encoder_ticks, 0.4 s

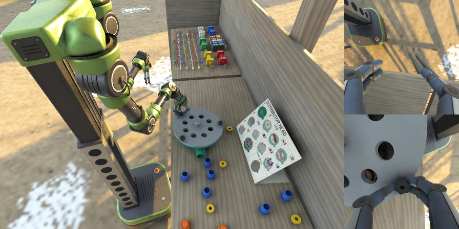R joints -54 14 74 -39 -77 -102, 420 139 939, 0 1 -100, -95 31 0, 21, tips 0 -20 143, 12 18 146, -12 18 146. L joints 50 -18 124 -18 -71 -152, 264 491 1037, 0 0 -100, 22 98 -1, 79, tips 0 49 145, 12 -47 147, -12 -48 147. Torso joints 827. Base. Camera 178 -750 1888, 14 68 -72, 96 -27 -7
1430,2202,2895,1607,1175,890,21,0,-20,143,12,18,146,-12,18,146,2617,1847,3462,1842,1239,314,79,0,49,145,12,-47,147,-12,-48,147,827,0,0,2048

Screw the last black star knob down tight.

1426,2250,2830,1593,1035,1089,6,0,12,125,12,-12,131,-12,-13,131,2617,1847,3463,1841,1240,314,80,0,49,145,12,-48,147,-12,-48,147,827,0,0,2048
